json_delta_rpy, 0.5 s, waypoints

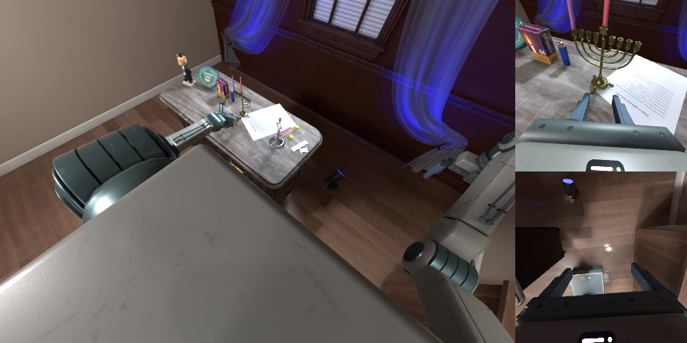R 724 -239 1085, 0 0 -100, 0 -100 0, 110. L 577 657 929, 82 25 -52, 29 -96 0, 41. Camera 104 49 1612, 37 35 -86, 68 -73 0

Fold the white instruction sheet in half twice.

{"right": {"position": {"x": 0.0, "y": -0.3, "z": -0.1}, "rotation": {"roll": 0.1, "pitch": 0.0, "yaw": 0.0}}, "left": {"position": {"x": 32.0, "y": 12.7, "z": -9.7}, "rotation": {"roll": 0.4, "pitch": -2.8, "yaw": 0.6}}}
